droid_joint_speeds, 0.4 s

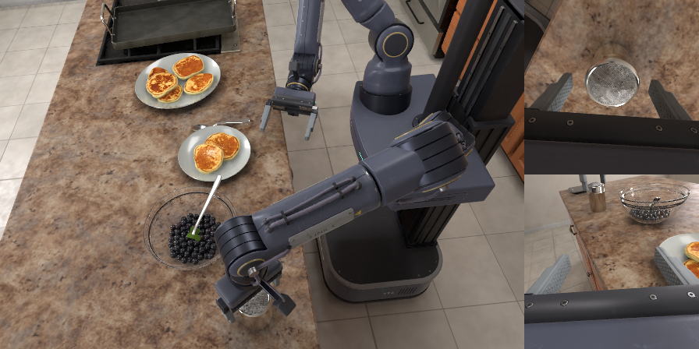R joints 5 38 19 131 121 43 -4, 405 64 93, 37 91 -21, 93 -38 0, 110. L joints 35 37 19 57 -30 82 -74, 520 499 99, 0 0 -100, 83 56 0, 100. Torso joints 517. Camera 487 759 835, -1 -60 -80, -99 9 -5

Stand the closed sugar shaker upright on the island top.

[0.00, 0.00, 0.00, 0.00, 0.00, 0.00, 0.00, 0.00, -0.11, -0.13, 0.00, -0.30, 0.03, 0.41, -0.08, 0.09, 0.000]
